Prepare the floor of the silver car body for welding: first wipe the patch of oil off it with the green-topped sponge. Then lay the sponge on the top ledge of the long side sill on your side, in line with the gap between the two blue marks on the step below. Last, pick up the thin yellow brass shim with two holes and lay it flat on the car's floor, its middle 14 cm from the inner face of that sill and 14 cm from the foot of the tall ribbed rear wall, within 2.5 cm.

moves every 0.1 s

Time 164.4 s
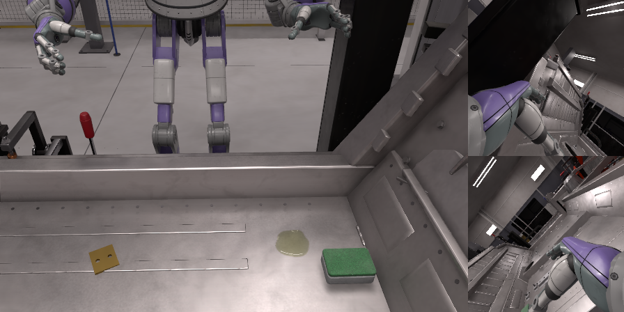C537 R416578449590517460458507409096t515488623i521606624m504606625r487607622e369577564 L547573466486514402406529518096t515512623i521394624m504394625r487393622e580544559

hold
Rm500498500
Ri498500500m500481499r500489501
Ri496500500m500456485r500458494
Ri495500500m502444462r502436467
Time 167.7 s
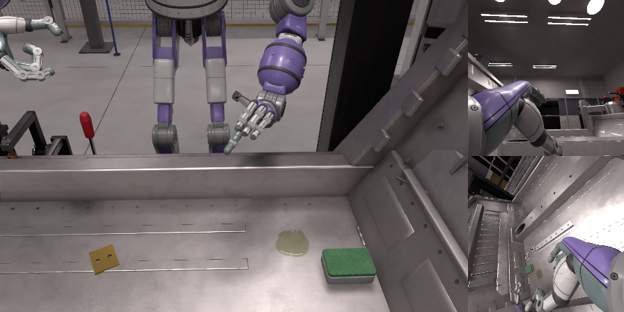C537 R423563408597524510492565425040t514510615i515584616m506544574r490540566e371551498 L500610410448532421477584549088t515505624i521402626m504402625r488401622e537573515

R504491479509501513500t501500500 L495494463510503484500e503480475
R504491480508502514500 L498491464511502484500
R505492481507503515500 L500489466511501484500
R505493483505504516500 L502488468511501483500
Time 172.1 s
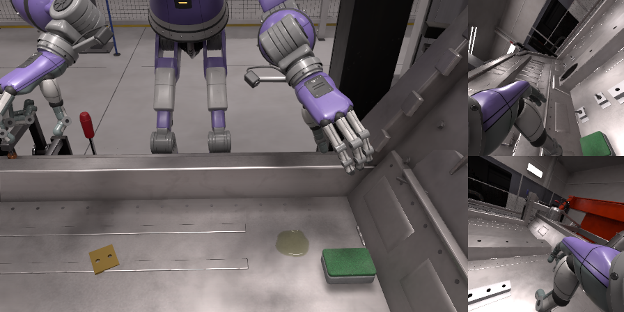C537 R419589380502592461435471430040t515510616i515584616m506544574r490540566e385547475 L543600382539590479477531592088t515505624i521402626m504402625r488401622e530577487

R500521500e498521498 L500521500e499524499
R500521500e497521498 L500521500e499524499
R500521500e497520498 L500521500e499524499
R500520500e497520498 L500520500e499524499
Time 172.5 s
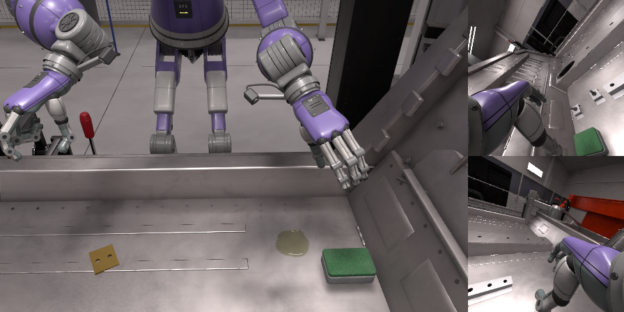C537 R419598380502592461435471430040t515510616i515584616m506544574r490540566e384555474 L543608382539590479477531592088t515505624i521402626m504402625r488401622e530587487

R500522500e497521498 L500521500e499524499
R500521500e498521498 L500520499e499524499
R500521500e497521497 L500521499e499524499
R500521500e497522497 L500522500e499525499
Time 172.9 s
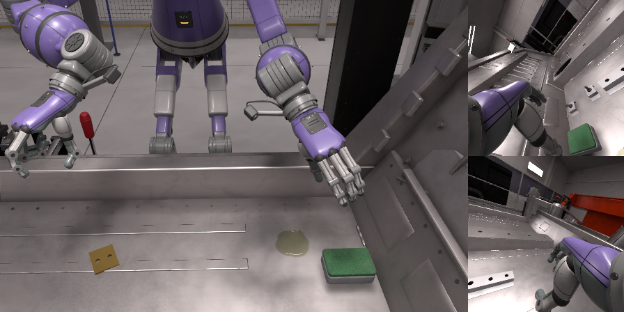C537 R419607380502592461435471430040t515510616i515584616m506544574r490540566e383564473 L543617381539590479477531592088t515505624i521402626m504402625r488401622e530597486

R500521499e497522497 L500522500e499526499
R500521499e497522497 L500521500e499527499
R500520500e496522497 L500520500e499526498
R500522500e496523497 L500521500e499527499
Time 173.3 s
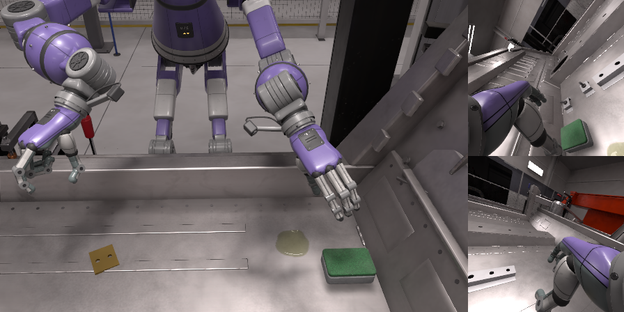C537 R419615380502592461435471430040t515510616i515584616m506544574r490540566e382573472 L543625381539590479477531592088t515505624i521402626m504402625r488401622e529608486

R500522500e496523497 L500522500e499527498
R500522500e496523496 L500522500e499528498
R500518500e495522496 L500519500e498528498
R500514500e495521496 L500515500e498527497
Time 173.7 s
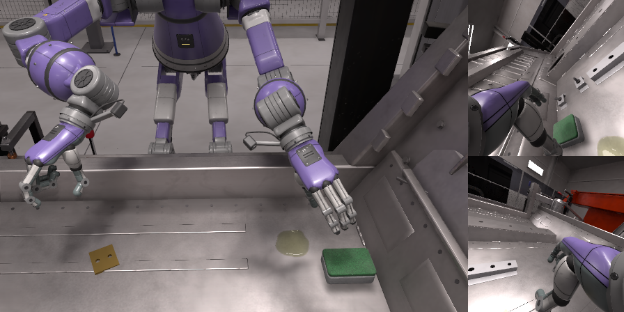C537 R419623380502592461435471430040t515510616i515584616m506544574r490540566e380582470 L543634381539590479477531592088t515505624i521402626m504402625r488401622e529619485

R500510500e496516497 L500510500499500500500e498521497
Re497508498 Le497513498
R500500500499500500500 L500500500
hold
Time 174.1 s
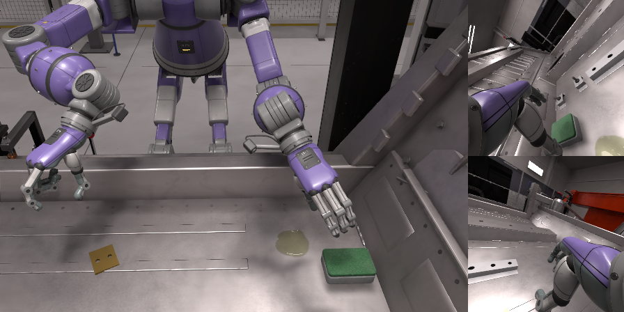C537 R419625380502592460435471430040t515510616i515584616m506544574r490540566e379587469 L543635381539590478477532592088t515505624i521402626m504402625r488401622e528625484

hold
hold
hold
L504505497503503500500
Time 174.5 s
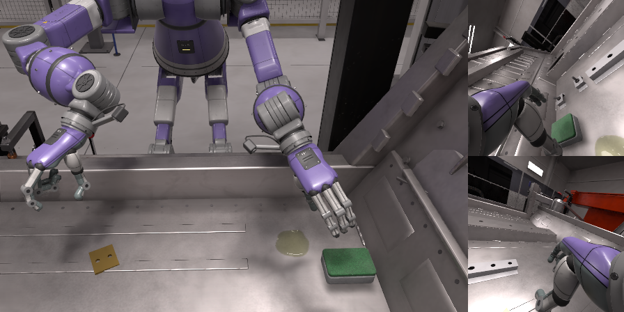C537 R419625380502592460435471430040t515510616i515584616m506544574r490540566e379587469 L543635381538590478477532592088t515505624i521402626m504402625r488401622e528625484

L509509494506506501500
R500501500 L515513490509509501500
L518516487511511501500
L522523484511511501500
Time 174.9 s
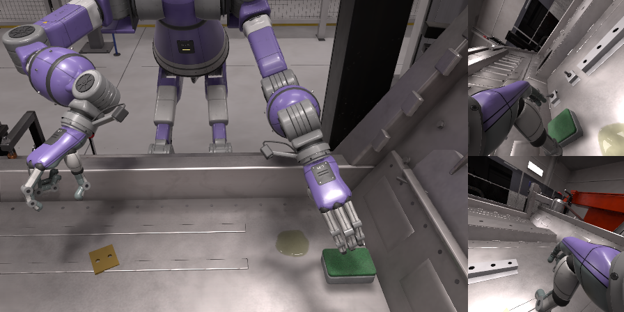C537 R419625380502592460435471430040t515510616i515584616m506544574r490540566e379587469 L549641377535593486489519598088t515505624i521402626m504402625r488401622e531619481

L523530483509510502500
L519537488505506501500
L511539493
L505534497
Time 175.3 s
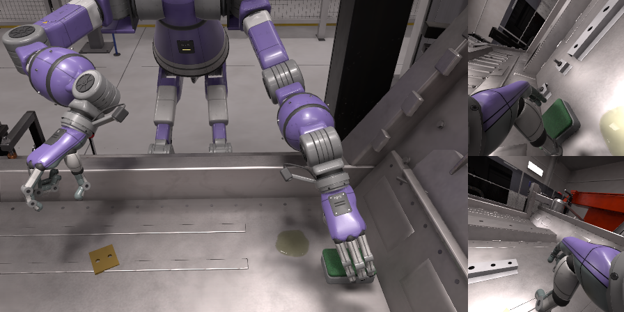C537 R419625380502592460435471430040t515510616i515584616m506544574r490540566e379587469 L556656373533594490496512599088t515505624i521402626m504402625r488401622e531610475

L502523499
L500512500
L499505500500500500500
hold
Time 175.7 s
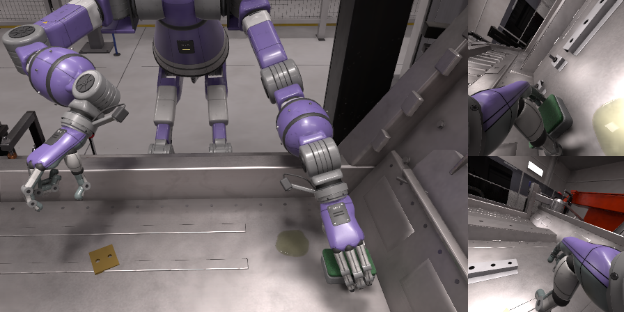C537 R419625380502592460435471430040t515510616i515584616m506544574r490540566e379587469 L556660373533594490496512599088t515505624i521402626m504402625r488401622e530610475

L500500500
Lt500496500i500502500m500503500r500503500
Lt500491500i500508500m500508500r500508500
Lt500487500i500511500m500512500r500512500
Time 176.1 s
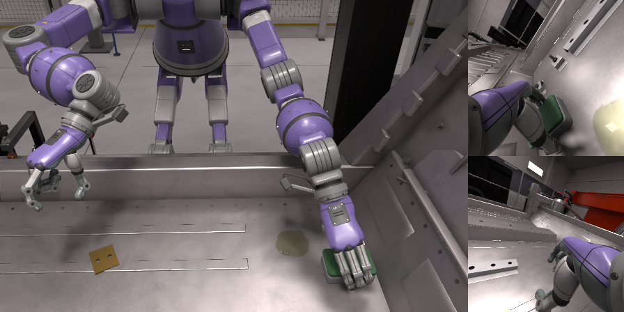C537 R419625380502592460435471430040t515510616i515584616m506544574r490540566e379587469 L556660373533594490496512599077t515499624i521407626m504406625r488406622e530609475

Lt500488500i500511500m500512500r500512500
Lt500488500i500511500m500512500r500512500
Lt500488500i500511500m500512500r500512500
Lt499500500i500503500m500503500r500505500
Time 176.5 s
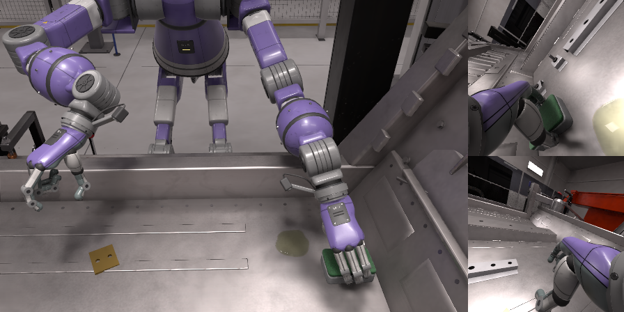C537 R419625380502592460435471430040t515510616i515584616m506544574r490540566e379587469 L556660373533594490496512599054t516488624i521419626m504420626r488420622e530610475

Lt500494500i500502500m500501500r500503500
Lt500487499i500505499m500502499r500502500
Lt501482498i500508499m500505499r500503500
hold
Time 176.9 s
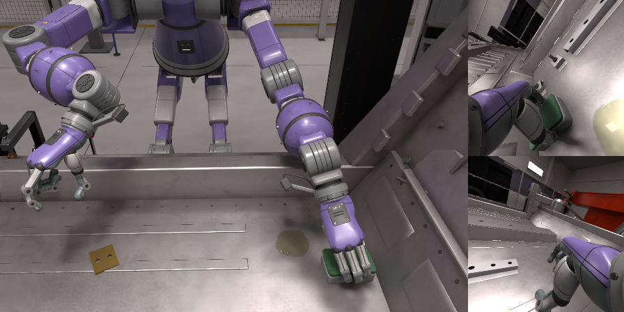C537 R419625380502592460435471430040t515510616i515584616m506544574r490540566e379587469 L556660373533594490496512599047t516483624i521421625m504420625r487421622e530610475

Lt500486498i500508499m500506499r500505500
L499498500t500487498i500508499m500506499r500505500
L497491501m500506499r500505500
L495483502t500488498i500507500m500505500r500505500
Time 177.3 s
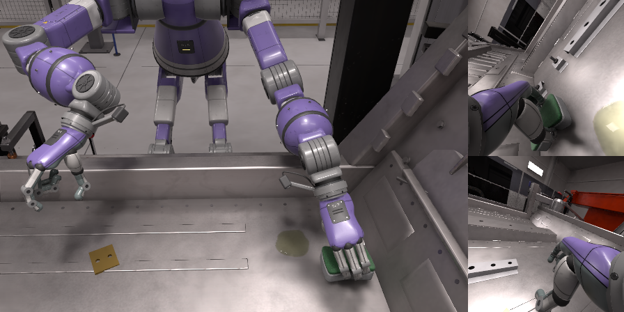C537 R419625380502592460435471430040t515510616i515584616m506544574r490540566e379587469 L555658373533594490496512599040t516479624i521425625m504424625r487425622e530610475

L494481503t500488498m500505500
L494483502i500507499r500504500
L497490501t500490498i500506499m500505499r500504499
Lt499493499i500504499m500504499r500504499
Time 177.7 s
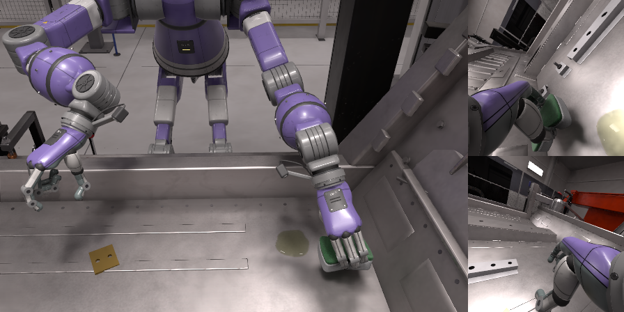C537 R419625380502592460435471430040t515510616i515584616m506544574r490540566e379587469 L554652374533594490496512599037t516478624i521426625m504426625r487427622e531612477

Lt499495500i500502500m500503500
Lt499497500m500502500r500503500
Lt499497500i500502500
Li500502500r500503500
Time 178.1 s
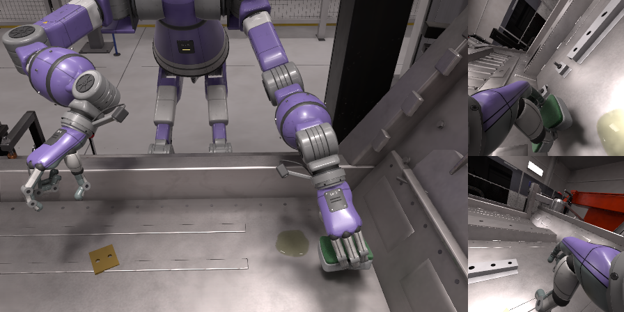C537 R419625380502592460435471430040t515510616i515584616m506544574r490540566e379587469 L554652374533594490496512599042t516482625i521425625m504426625r487429622e531612477

L496500501t499496500m500502500
L489500502t499495499i500502500
L480502504500501500500
L472504506t499494499
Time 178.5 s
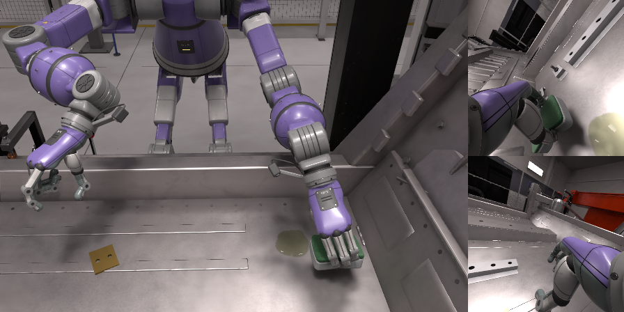C537 R419625380502592460435471430040t515510616i515584616m506544574r490540566e379587469 L548652375533594490497512599045t516484625i521424626m504426626r487429622e530615478

L467508508500501500500m501502499
L466513508
L471517507
L478518505t500492499i500503499
